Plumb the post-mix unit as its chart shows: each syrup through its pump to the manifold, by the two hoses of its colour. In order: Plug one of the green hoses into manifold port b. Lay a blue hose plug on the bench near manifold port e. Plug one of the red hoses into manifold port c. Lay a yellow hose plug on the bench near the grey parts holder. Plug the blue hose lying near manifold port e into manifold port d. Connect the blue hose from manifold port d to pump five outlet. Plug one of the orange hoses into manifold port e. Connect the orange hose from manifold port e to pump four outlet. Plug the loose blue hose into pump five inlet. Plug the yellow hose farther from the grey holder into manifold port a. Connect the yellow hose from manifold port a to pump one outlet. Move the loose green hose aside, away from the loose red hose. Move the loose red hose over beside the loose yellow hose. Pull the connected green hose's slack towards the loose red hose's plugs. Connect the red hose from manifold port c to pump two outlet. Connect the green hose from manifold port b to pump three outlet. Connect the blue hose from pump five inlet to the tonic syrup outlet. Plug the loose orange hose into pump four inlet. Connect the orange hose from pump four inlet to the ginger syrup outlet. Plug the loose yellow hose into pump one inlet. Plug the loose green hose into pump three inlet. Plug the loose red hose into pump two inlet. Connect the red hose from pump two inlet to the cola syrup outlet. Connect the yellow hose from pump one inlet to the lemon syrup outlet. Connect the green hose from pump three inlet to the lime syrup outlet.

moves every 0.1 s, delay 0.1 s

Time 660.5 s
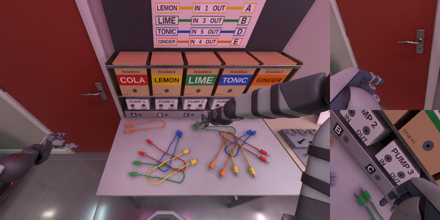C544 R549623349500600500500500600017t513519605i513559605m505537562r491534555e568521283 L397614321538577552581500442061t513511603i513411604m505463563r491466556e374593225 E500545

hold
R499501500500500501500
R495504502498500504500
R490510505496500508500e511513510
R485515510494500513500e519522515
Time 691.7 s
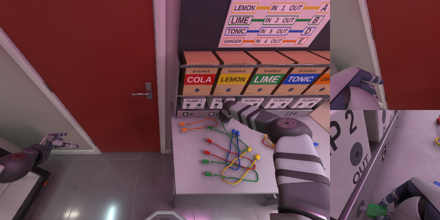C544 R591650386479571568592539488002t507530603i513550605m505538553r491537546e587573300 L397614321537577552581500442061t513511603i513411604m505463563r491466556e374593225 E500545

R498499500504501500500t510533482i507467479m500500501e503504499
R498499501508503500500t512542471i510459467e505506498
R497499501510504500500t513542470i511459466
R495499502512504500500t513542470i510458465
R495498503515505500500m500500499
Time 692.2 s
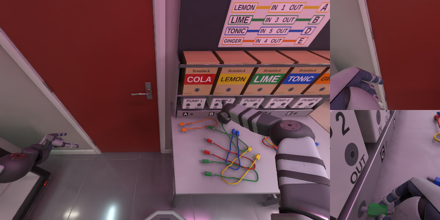C544 R590650386483563576591539488000t506533602i513552605m505538554r491536548e589574299 L397613321537577552581500442061t513511603i513411604m505463563r491466556e373593225 E500545

R495498504516506501500t514539472r500500499
R495497506511504501500
R495495509
R494494511503500500500
R493494512
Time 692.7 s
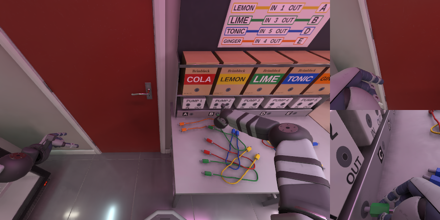C544 R589650388488550586590541488000t504537601i513556605m505538553r491536548e589577299 L397613321537577552581500442061t513511603i513411604m505463563r491466556e373593226 E500545

R493496510t515534474
R493496511
R493496512
R492495513
R492495514
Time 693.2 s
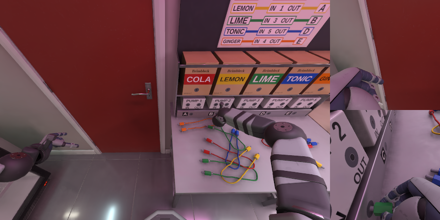C544 R588649390489550586591540487000t502540599i513560605m505538553r491536547e587578301 L397613322537577552581500442061t513511603i513411604m505463563r491466556e373593227 E500545

R493495514t517530477i512447464
R493495512
R494496512t517527480
R494496511
hold
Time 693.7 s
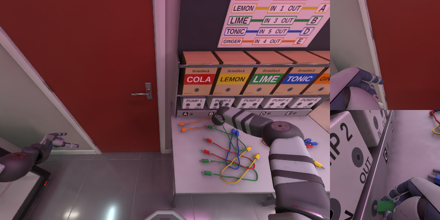C544 R588648391490551586591540487000t501544597i512565605m505538552r491536547e586578302 L397613322537577552581500442061t513511603i513411604m505463563r491466556e373593227 E500545

hold
R497499506
R500502502t517526482i512444467
R503504498t514517491i509452479m500500502r500500502
R505505495t511496502i503474494m500499505r500498505
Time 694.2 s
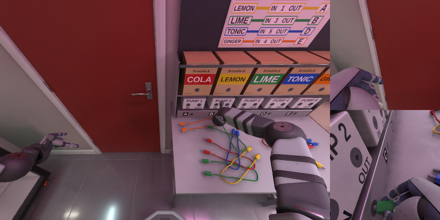C544 R588649390489549586590541488000t502543598i512564605m505538552r491536547e587578301 L397613321537577552581500442061t513511603i513411604m505463563r491466556e374593226 E500545

R504505496t508480506i500493500m500500506r500499506
R501504497t509480505i500499499m500499507r500499507
R500503494500497501500t508481503m500500506r500500508
R502504492500495500500t504491501i500497499m500499504r500501509
R505506489499494500500t501498500i499494499m500500503
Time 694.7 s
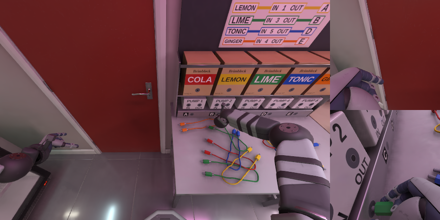C544 R589649388487548587590542491019t513519604i513564606m505537561r492532552e590577298 L397614321537577552581500442061t513511603i513411604m505463563r491466556e374593225 E500545

R506507486499493500500t499502500m500500503r500504507
R506506486499494500500i499491499
R506504489500496500500i500491499m500501500r500504505
R504502493500497500500i501491499m500500499
hold
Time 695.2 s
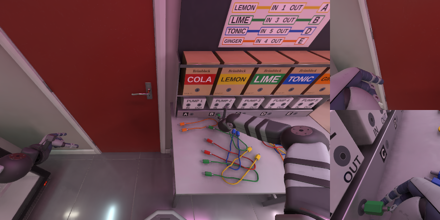C544 R590650385479548585591542499017t513519604i512561605m505537563r492534558e596575294 L397613321537577552581500442061t513511603i513411604m505463563r491466556e374593225 E500545

Rm500500499r499502501
Ri500493499
Rr500502500
Rr500501500
R501501497r500501500
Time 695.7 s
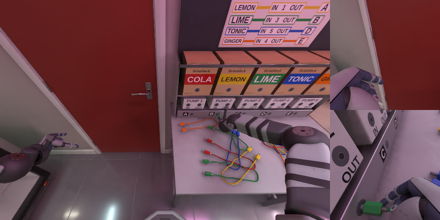C544 R590650384479548585591542499016t513519604i512560606m505537562r492535557e596575294 L397613321537577552581500442061t513511603i513411604m505463563r491466556e374593225 E500545

Ri501493498
Rr500501500
Rr500500499
R502502496
R503503495t500501500i500497499r500499500
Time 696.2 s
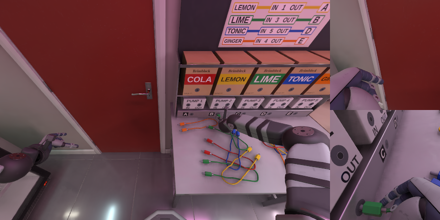C544 R590651384479548585591542499016t513520604i513559605m505536562r492535556e596575294 L397613321537577552581500442061t513511603i513411604m505463563r491466556e374593225 E500545

Rt500505500i500501500
R502500498
Rt500505500i500502501
Rt500504500i500502501
Rt500504500i500501500
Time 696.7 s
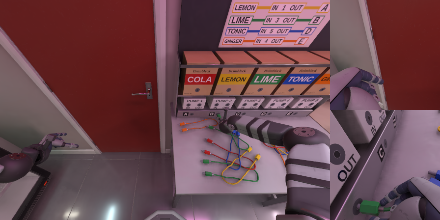C544 R590651383479549585591541499011t513525604i513560605m505536562r492533555e597575293 L397614321537577552581500442061t513511603i513411604m505463563r491466556e374593225 E500545

Rt500504500
Rt500504500
Rt500502500
Rt501511496i501488498m500500499r500501500
Rt503527487i504472490m500500497r500500498
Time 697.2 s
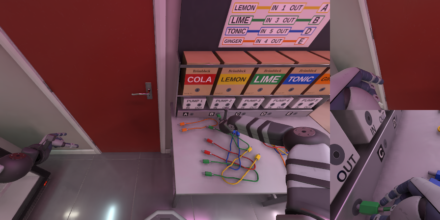C544 R591651383479549585591541499007t513529605i513560605m505537562r492533555e597576293 L397614321537577552581500442061t513511603i513411604m505463563r491466556e374593225 E500545

Rt506540473i507460477r500500497
Rt509539471i509461474m500500497
R501498502t509535473m500500497r500500498
R500497504t509536472i508464474r500500498
R499496506t509536472m500500497r500500498
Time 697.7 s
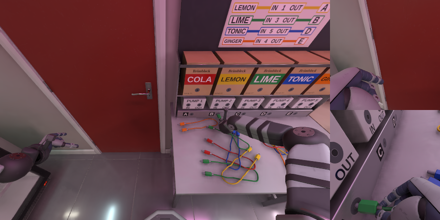C544 R590652383479549584591541499000t511538601i513551603m505537558r492533551e597576294 L397613321537577552581500442061t513511603i513411604m505463563r491466556e374593225 E500545

R498495509i509463473r500500498
R497494511
R496494512t511536471m500500498r499501498
R494492513t511528478i508469477m500500498
R493490514i507469477m500500498
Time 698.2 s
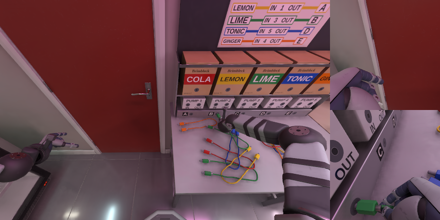C544 R590653384479551583591541498000t508547597i514544601m505537555r492534548e594576296 L397613321537577552581500441061t513511603i513411604m505463563r491466556e373593226 E500545

R493489515r500501499
R493488516
Rm501500498r500501499
Rr500501499
hold
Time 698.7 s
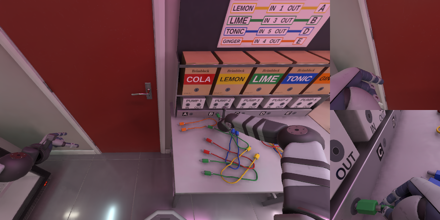C544 R589653385480552583591540497000t508547598i514545601m505538554r492535547e594576297 L397613322537577552581500442061t513511603i513411604m505463563r491466556e373593227 E500545

R492489517m500499499
hold
hold
R491488517
R490488517
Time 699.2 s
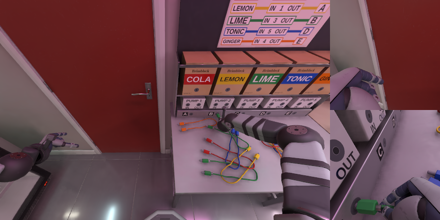C544 R589653385480552583591540497000t508548598i514545601m505539554r492536546e593576297 L397613322537577552581500442061t513511603i513411604m505463563r491466556e373593227 E500545

R489488517
R489489517
hold
R495489512
R496488512
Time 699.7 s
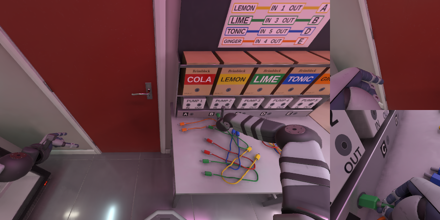C544 R588653385479552583591541498000t508548597i515543601m505539554r492536546e593576297 L397613321537577552581500442061t513511603i513411604m505463563r491466556e373593226 E500545

hold
R496488512
hold
hold
R500490507t510523482i506474481m500499500r500500501 Lt500497501i500508502
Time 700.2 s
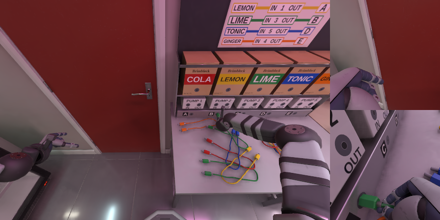C544 R587653386479552583591541498000t508548597i515543601m505539554r492536546e593576297 L397613321537577552581500442061t513511603i513411604m505463563r491466556e373593226 E500545

R504492502t507505497i502488495m500498503r500499504 Lt500493501i500511501
R506494498t505480506i499509503m500498507r500498506 Lt500490501i500513501
R507495496t504472507i498517505m500499505 Lt500489500i500511500
R506494496t506471506i497519504r500499506 Lt500490500i500511500
R505495496t503484502i498515502m500500503r500500507 Lt500490500i500511500
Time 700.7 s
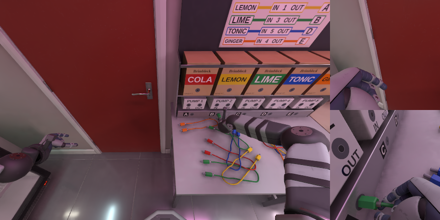C544 R589652383478549584591542499004t511529603i513554605m505537559r492533551e596576294 L397614321537577552581500442041t513499604i513427605m505463563r491466556e374593225 E500545

R503495491499499500500i499506500m500500504r499501507 Lt500489500i500511500
R502490483497498500500i500499500m500500504r499502506 Lt500489500i500505500
R501483475495497500500t499501500i500496500 Lt500490500i500504500
R501478468494497500500m500500501r500501501 Lt500497500i500507499m500500499
R499473460495498500500i500498500m500500499r500500498 Lt502481495i503524493m500500498r500500498
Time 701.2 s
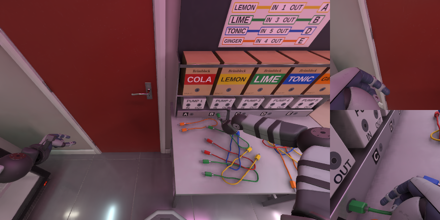C544 R590646375476554581591541500018t513519604i512561606m505537563r491534559e601571289 L397614321537577552581500442020t513484605i513439605m505463563r491466556e374593225 E500545

R498470454497499500500m500500499r501499497e524486471 Lt500499500i499500500m501500500r501500500
R498467451498499500500r500499497 Lt500497500i500499501m500500501
R499467450498498499500 Lt499506502i498488503r500500501
R501467449497495497500r500500499
R504468449497492495500
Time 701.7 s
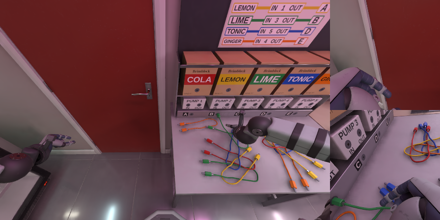C544 R589630350474558577592540500017t512519604i513560606m505537562r491534556e613563273 L397614321537577552581500441013t513479604i513443605m505463562r492466555e374593225 E500545

R508473455497488492500
R511479463497484489500
R513485473497483488500
R513488479498482488500
R512491483499482488500
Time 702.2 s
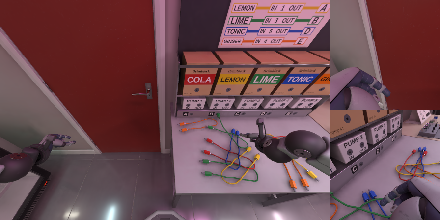C544 R594619330467568566594524523017t512519604i513560606m505537562r492534556e624569248 L397614321537577552581500441016t513480605i513441605m505463563r492466556e373593226 E500545

R512492484500483488500
R513492484500483488500
R512492484501483488500
R510494487501486491500e493525471
R507496491501490493500e494515481
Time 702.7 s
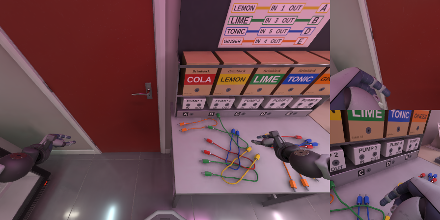C544 R600615321463575555586504551017t512519604i513560606m505537562r492534556e623589227 L397614321537577552581500441016t513480605i513441605m505463563r492466556e373593226 E500545

R503498495
hold
hold
hold
hold
hold
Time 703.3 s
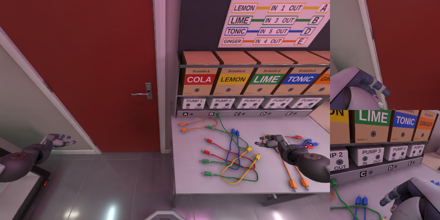C544 R601614320464577553582500557017t512519604i513560606m505537562r492534556e622593222 L397614321537577552581500442016t513480605i513441605m505463563r492466556e373593226 E500545

hold
L499500499
hold
R500499499
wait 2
B500499500
B500495500
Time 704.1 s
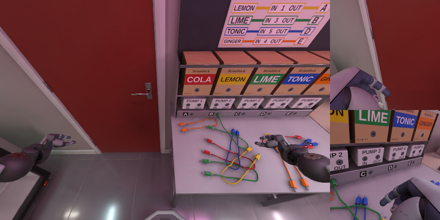C544 R601614320464577553582500557017t512519604i513560606m505537562r492534556e622593222 L397614321537577552581500442016t513480605i513441605m505463563r492466556e373593226 E500545

L500499498 B500490500
B500485500
B500480500
B500476500
B500471499
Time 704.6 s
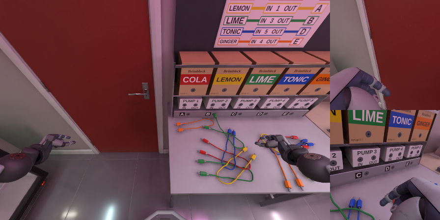C544 R602614320464577553582500557017t512519604i513560606m505537562r492534556e621593222 L397614321537577552581500441016t513480605i513441605m505463563r492466556e373593226 E500545

B500466499
B501462500
B501457500
B500453499
B500450499
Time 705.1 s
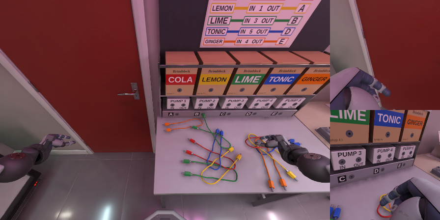C544 R602614320464577553582500557017t512519604i513560606m505537562r492534556e620593222 L397614321538577552581500441016t513480605i513441605m505463563r492466556e372593225 E500545

B500446499
B500443499
B500441499
B501438499
B501435500
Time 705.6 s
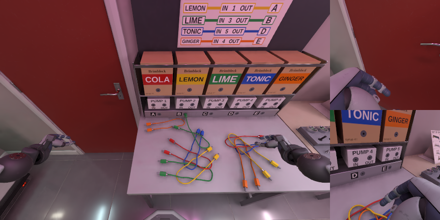C544 R601614320464577553582500557017t512519604i513560606m505537562r492534556e618593222 L397614321537577552581500442016t513480605i513441605m505463563r492466556e370593225 E500545

B500433500
R502500499 B500433499
B500431499
B500430499
B500429499
